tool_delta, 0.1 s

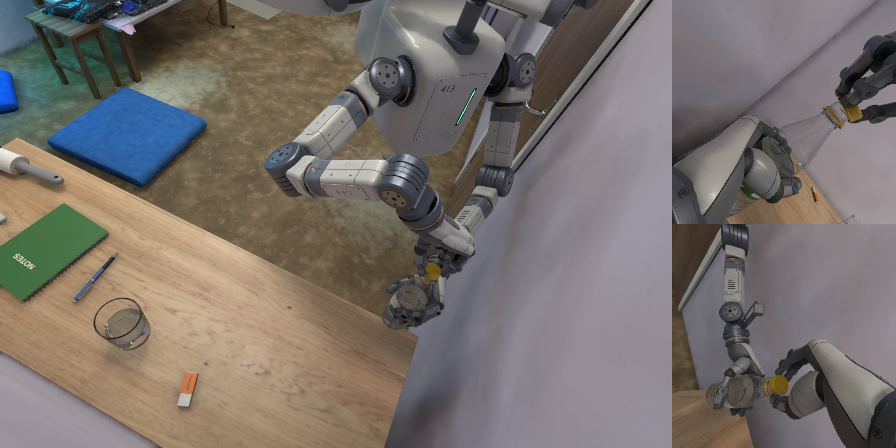R 262 540 314, 7 95 -30, 98 -2 20, 24, tips 15 25 125, 24 63 125, 6 63 125, -10 42 56, -22 42 50. L 231 661 291, -94 -2 -34, -34 3 94, 30, tips 16 -12 124, 21 -61 124, 4 -54 125, -12 -58 121, -28 -69 109. Camera 792, 12 80 58, 99 -15 0

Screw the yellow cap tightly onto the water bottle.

R497500500500501500485t502522494i498491497m500489496r500500500l500500501 L500500500500500500485t499492500i500504499m501503499r500502499l501502500
